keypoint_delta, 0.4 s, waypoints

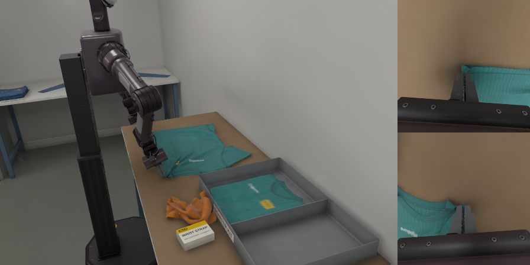R -217 809 1356, 29 95 10, -90 31 -29, 2. L -406 808 1930, 29 95 10, 90 -31 30, 2. Base. Camera 1645, -2 40 92, 100 5 0

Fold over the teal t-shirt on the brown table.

R481507494504499501496501498 L481507494497502498505499501 B500500500
